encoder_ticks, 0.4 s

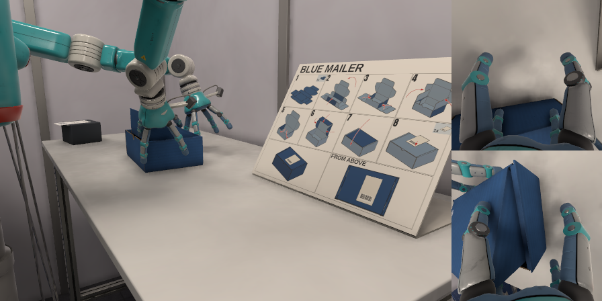R joints 97 48 -120 118 -140 24 98, 432 -103 77, 31 44 -84, -83 -31 -47, 126, tips 0 -76 122, 73 0 123, 0 73 123, -71 0 123. L joints 77 4 -64 35 -105 62 -10, 612 -31 68, 23 -28 -93, 57 -74 36, 126, tips 0 73 123, 73 0 123, 0 -73 123, -73 0 123. Torso joints 519. Base. Camera 74 -947 244, 54 82 -21, 83 -55 -2
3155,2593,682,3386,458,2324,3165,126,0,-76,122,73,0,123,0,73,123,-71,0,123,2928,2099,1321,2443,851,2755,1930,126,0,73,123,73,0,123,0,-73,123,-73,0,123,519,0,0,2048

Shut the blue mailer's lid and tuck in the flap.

3162,2586,669,3386,490,2304,3159,122,0,-66,125,72,0,123,0,72,123,-68,0,125,2928,2099,1321,2442,850,2755,1930,126,0,72,123,73,0,123,0,-72,123,-72,0,123,519,0,0,2048
